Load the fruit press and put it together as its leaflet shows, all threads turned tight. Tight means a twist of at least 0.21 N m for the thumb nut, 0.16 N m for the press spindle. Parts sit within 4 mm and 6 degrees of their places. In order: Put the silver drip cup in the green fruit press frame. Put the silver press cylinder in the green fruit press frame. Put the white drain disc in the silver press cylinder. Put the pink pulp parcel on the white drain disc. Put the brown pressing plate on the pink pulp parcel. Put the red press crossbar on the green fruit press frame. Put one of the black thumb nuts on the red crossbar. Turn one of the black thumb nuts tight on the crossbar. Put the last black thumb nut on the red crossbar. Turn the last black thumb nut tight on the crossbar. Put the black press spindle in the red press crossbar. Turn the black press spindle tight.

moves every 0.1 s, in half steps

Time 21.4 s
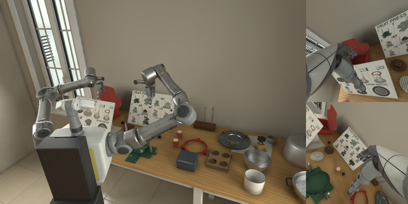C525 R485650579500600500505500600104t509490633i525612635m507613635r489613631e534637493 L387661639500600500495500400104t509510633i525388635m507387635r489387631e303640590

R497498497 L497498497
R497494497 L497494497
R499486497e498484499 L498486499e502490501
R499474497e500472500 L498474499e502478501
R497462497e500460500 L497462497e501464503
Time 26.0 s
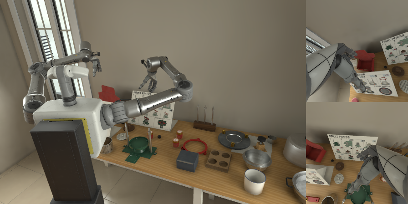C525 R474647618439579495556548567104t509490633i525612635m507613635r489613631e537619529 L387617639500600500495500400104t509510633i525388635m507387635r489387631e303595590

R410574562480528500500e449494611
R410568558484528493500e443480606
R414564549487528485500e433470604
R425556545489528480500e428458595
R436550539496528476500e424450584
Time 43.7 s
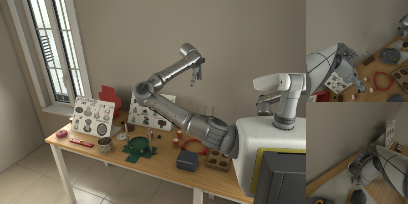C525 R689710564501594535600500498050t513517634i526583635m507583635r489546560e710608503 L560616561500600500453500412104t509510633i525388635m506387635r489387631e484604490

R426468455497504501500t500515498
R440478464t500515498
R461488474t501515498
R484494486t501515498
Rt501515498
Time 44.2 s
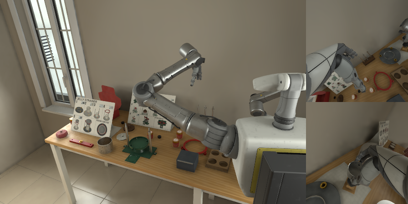C525 R676705557501594534600500496050t513517634i526583635m507583635r489546560e704604505 L560616561500600500453500412104t509510633i525388635m506387635r489387631e484604490

Rt501515498
Rt501515498
Rt501515498 B499502500
Rt501515498 B498507498
Rt501515498 B496516496
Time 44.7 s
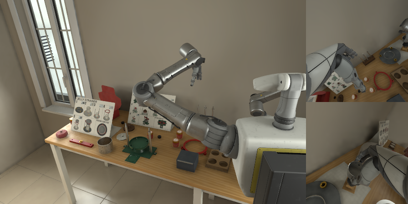C525 R676705557501594534600500496050t513517634i526583635m507583635r489546560e703604504 L560616561500600500453500412104t509510633i525388635m506387635r489387631e483604490

R497496497t501515498 B493525495
Rt501515498 B490533494
Rt501515498 B488541492
Rt501515498 B487548490
Rt501515498 B485554488
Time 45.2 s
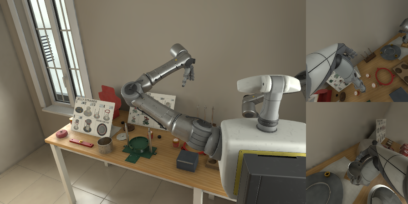C525 R661705552502594534600500494050t513517634i526583635m507583635r489546560e687604500 L546616560500600500451500413104t509510633i525388635m506387635r489387631e467604491

Rt501515498 B484559488
Rt501515498 B483564487
Rt501515498 B482567486
Rt501515498 B481569486
Rt501515498 B480570486
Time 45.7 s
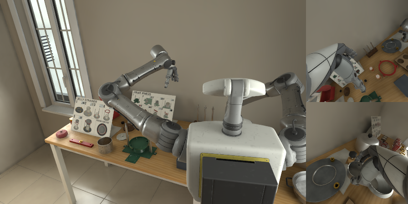C525 R634705546504594534599500489050t513517634i526583635m507583635r489546560e658604492 L519616559500600500447500415104t509510633i525388635m506387635r489387631e438604494

Rt501515498 B481570486
Rt501515498 B481568486
Rt501515498 B482566486
Rt501515498 B483562487
Rt501515498i498493499 B484558488
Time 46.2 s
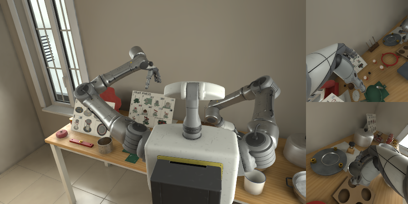C525 R606705541506594534599500484050t513517634i526583635m507583635r489546560e627604486 L492616559501600500442500418104t509510633i525388635m506387635r489387631e407604498

Rt501515498 B485552490
Rt501515498 B487545491
Rt501515498 B490537492
Rt501515498 B492530494
Rt501515498 B494521496
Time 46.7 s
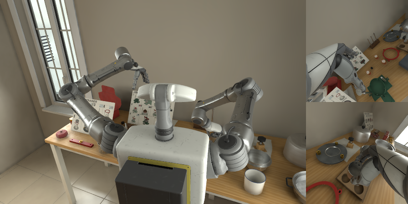C525 R587705538507594533598500481050t513517634i525583635m506583635r489546560e607604482 L474616560501600500440501420104t509510633i525388635m506387635r489387631e388604502

Rt501515498 B496512497
Rt501515498 B499506498
Rt501515498 B499507499
Rt501515498 B499514497
Rt501515498 B498524495
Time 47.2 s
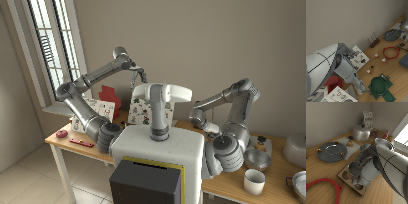C525 R584705538506594533598501480050t513517634i525583635m506583635r489546560e602604482 L471616561500600500439500421104t509510633i525388635m506387635r489387631e383604503

Rt501515498i500492499 B498533493
Rt500515498 B497541492
Rt500515498 B496548490
Rt500515498 B496554488
Rt500515498i499493499 B496559487
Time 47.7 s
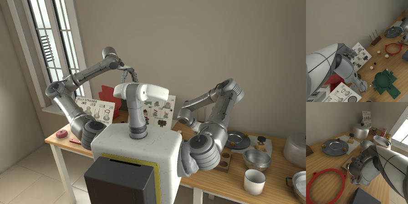C525 R566705540508594533597500477050t513517634i526583635m507583635r489546560e584604484 L454616567500600500437500423104t509510633i525388635m506387635r489387631e365604512

Rt500515498 B495564486
Rt500515498 B495567486
Rt500515498 B495569485
Rt500515498 B495569485
Rt500515498 B495568485
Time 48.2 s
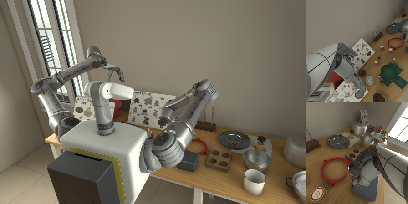C525 R543705544509594533596500472050t513517634i526583635m507583635r489546560e555604487 L432616576500600500433500426104t509510633i525388635m506387635r489387631e338604527

Rt500515498 B495566486
Rt500515498 B495562487
Rt500515498 B496558488
Rt500515498 B496552489
Rt500515498 B496546490
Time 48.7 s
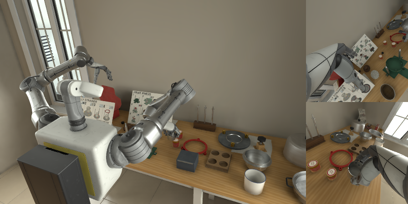C525 R517705550511594532595500468050t513517634i526583635m507583635r489546560e529604492 L407616587501600500429501429104t509510633i525388635m506387635r489387631e314604541

Rt500515498 B497539492
Rt500515498 B498530494
Rt500515498 B498521496
Rt500515498 B499512497
Rt500515498
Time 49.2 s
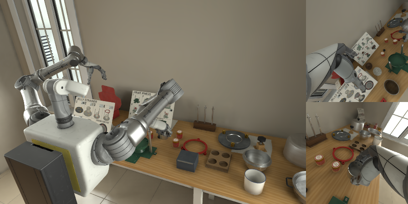C525 R506705553512594532594500466050t513517634i526583635m507583635r489546560e517604494 L397616592501600500428500431104t509510633i525388635m506387635r489387631e303604548

Rt500515498
Rt500515498
Rt500515498
Rt500515498
Rt500515498
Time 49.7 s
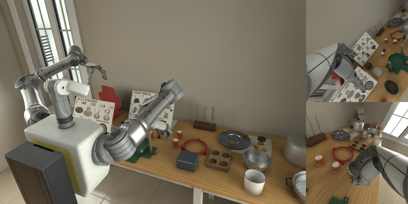C525 R506705552512594532594500466050t513517634i526583635m507583635r489546560e517604494 L398616592500600500428500431104t509510633i525388635m506387635r489387631e303604548

Rt500515498
Rt500515498
Rt500515498
Rt500515498
Rt500515498
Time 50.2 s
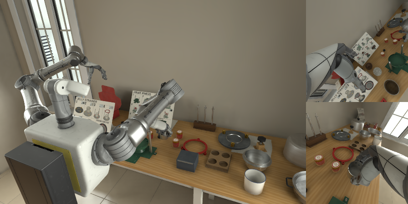C525 R506705552512594532594500466050t513517634i526583635m507583635r489546560e517604494 L398616592500600500428500431104t509510633i525388635m506387635r489387631e303604548

R493496490t500515498
R486496483t500515498
R476496476500502500500t500515498
R468498470t500515498
R448500459500502500500t500515498m500492498
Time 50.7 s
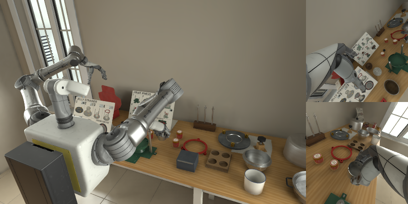C525 R502704548512594532594500465050t513517634i526583635m507583635r489546560e516603495 L398616592500600500428500431104t509510633i525388635m506387635r489387631e303604548

R428502450500504500500t500515498
R410508446t500515498
R398518449500504500500t500515498
R392530457500506500500t500515498
R392538471t500515498
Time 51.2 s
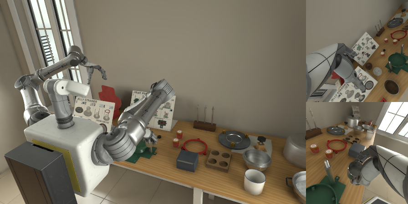C525 R482707537513594532593500462050t513517634i526583635m507583635r489546560e504607503 L398616592500600500428500431104t509510633i525388635m506387635r489387631e303604548

R393548484499504502500t500515498
R396554497499504502500t500515498
R404556507499504502500t500515498
R415554514500504500500t500515498
R432546513t500515498
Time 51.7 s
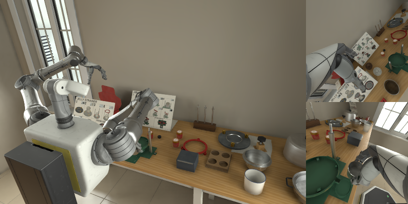C525 R453722537515594531591499458050t513517634i526583635m507583635r489546560e483623514 L398616592500600500428500431104t509510633i525388635m506387635r489387631e303604549

R451534511502502501500t500515498
R475518506t500515498
R491506500501500503500t500515498
Rt500515498
Rt500515498
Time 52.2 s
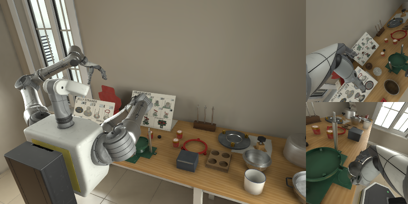C525 R446727539515594531590500457050t513517634i526583635m507583635r489546560e477629515 L398616592500600500428500431104t509510633i525388635m506387635r489387631e303604549

R501500498t500515498
R500516500t500515498
R501536503499500502500t500515498
R500548504498500504500t500515498
R502546505498500504500t500515498
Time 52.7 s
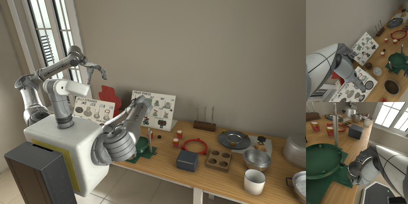C525 R446733540514594530590501457050t513517634i526583635m507583635r489546560e476634515 L398616592500600500428500431104t509510633i525388635m506387635r489387631e303604549

R505532509t500515498
R509514515499500502500t500515498
R510504518t500515498
R510500518t500515498
R509500515t500515498
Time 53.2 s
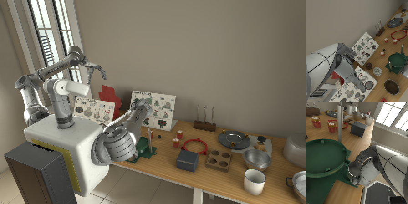C525 R448738544513595529590501457050t513517634i526583635m507583635r489546560e476638515 L398616592500600500428500431104t509510633i525388635m506387635r489387631e303604549

R508502512t500515498
R506506507t500515498
R504508502t500515498
R501506498t500515498
Rt500515498
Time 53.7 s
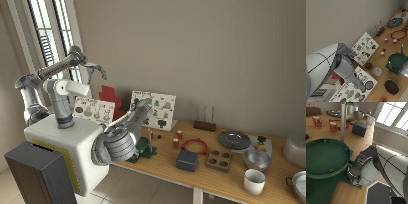C525 R449740546513595529590501457050t513517634i526583635m507583635r489546560e476639515 L398616592500600500428500431104t509510633i525388635m506387635r489387631e303604549

Rt500515498
Rt500515498
Rt500515498
Rt500515498 Lr500501500
Rt500515498 Lr499519501
Rt500515498 Li501500500r499551488
Rt500515498 Lr500566456
Rt500515498 Lr501548446
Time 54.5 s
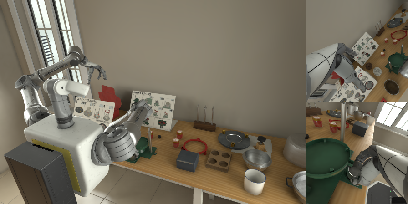C525 R449740546513595529590501457050t513517634i526583635m507583635r489546560e476639515 L398616592500600500428500431104t509510633i526388635m506387635r488438618e303604549

Rt500515498 Lr502519457
Rt500515497 Lr501503482
Rt500515497 Lr501501493
Rt500512499i499494500m500494499 Lr500499495
Rt500505500i500498500m500498500
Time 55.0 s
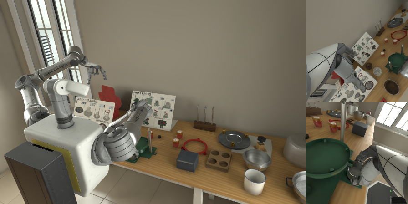C525 R449740546513595529590501457050t513517634i526583635m507583635r489546560e476639515 L398616592500600500428500431104t509510633i526388635m506387635r490457573e303604549

Rt500500501i500501500m500501500 Lr500499498
Rt500499500
Ri500501500m500501500
Rt500499500i500501500m500501500
Rt500498500i500503500m500503500
Rt499494500i500506500m500507500r500499503
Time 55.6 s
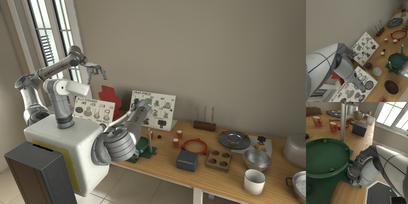C525 R449740546513595529590501457055t513514634i526585635m507585635r489546560e476639515 L398616592500600500428500431104t509510633i526388635m506387635r489456571e303604549

Rt499494500i500508500m500508500r500499506
Rr500499507
Rr500499506
Rr500499505
R502496496r500499504 L502502496t500497501i500502501m500501500
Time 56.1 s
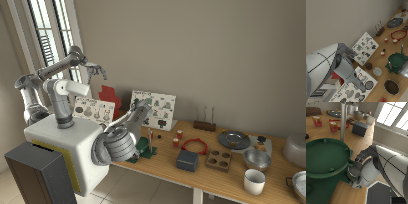C525 R449740546512595529590501457069t512508634i526593635m507593635r489544568e476639515 L398616592500600500428500431104t509510633i526388635m506387635r489456571e303604549

R502478496 L504526495499500502500t501493501i500505501m500505500
R501454498 L506558492496500505500t502490501i500509501m500508500
R501434498 L509588491495500506500t502489500i500509500m500511500
R504426495 L511606490492500507500t501491499m500511500
R524420487497500503500 L513616491492500507500t501491500m500511500
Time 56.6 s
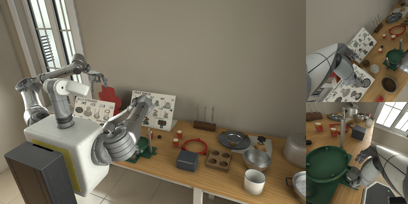C525 R449728546512595529590502457069t512508634i526593635m507593635r489544571e479630515 L399633591496600496428495431081t511497634i525401637m506399635r489456571e302609549

R550416477492500503500 L513618491491500509500t501491500i500502498m500511500
R578418463489500504500 L514620489491500509500t502490500i500506499m500511500
R596426454489500504500e593426461 L514618489491500509500t502490500i500509500m500511500e511546514
R605430449489500504500 L511620490494500508500t502490500i500510500m500511500e511550514
R605432447489500504500 L511618490494500508500t502491500i500511500m500511500e513552515
